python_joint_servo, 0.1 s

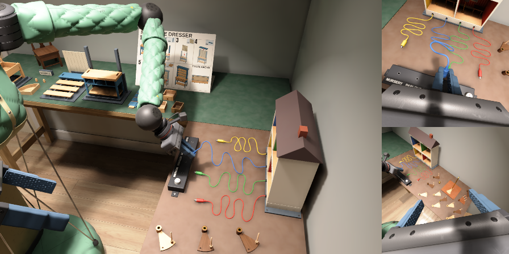R joints 38 74 -15 138 -104 71 1, 619 -331 1249, 67 35 -65, 68 -65 34, 110. L joints 82 48 -110 122 26 -74 -83, 725 182 875, 67 8 -74, 8 -100 -4, 11. Torso joints 726. Base. Camera 873 -541 1595, -16 76 -63, 98 19 -1
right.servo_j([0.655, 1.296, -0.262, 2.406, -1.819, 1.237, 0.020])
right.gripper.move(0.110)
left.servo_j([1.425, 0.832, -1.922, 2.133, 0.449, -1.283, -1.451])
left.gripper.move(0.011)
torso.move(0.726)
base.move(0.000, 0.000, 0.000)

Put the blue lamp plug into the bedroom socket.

left.servo_j([1.363, 0.794, -1.938, 2.170, 0.212, -1.406, -1.323])
left.gripper.move(0.000)
